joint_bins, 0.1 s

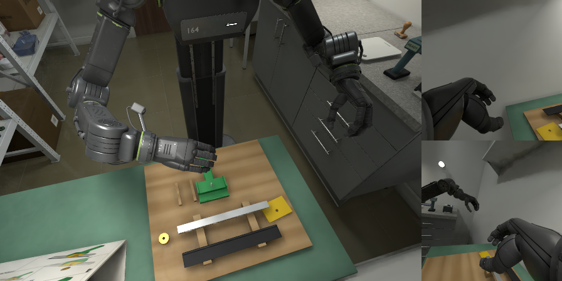R joints 21 39 -16 105 99 -67 -22, 468 -124 208, -18 61 -77, 60 69 41, 33, tips 12 17 105, 18 62 106, 3 62 105, -10 62 102, -23 64 92. L joints 6 39 -9 133 22 -63 56, 505 200 225, 42 -40 -82, -91 -24 -34, 32, tips 12 -17 104, 18 -62 105, 3 -62 105, -10 -62 102, -23 -64 92. Torso joints 821. Base. Camera 745 -173 613, -60 15 -79, 26 96 -2

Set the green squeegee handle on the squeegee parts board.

127 129 124 131 122 128 118 103 128 128 128 128 128 128 128 128 128 128 128 128 128 128 128 139 124 115 121 124 120 121 102 128 128 128 128 128 128 128 128 128 128 128 128 128 128 128 128 128 128 128
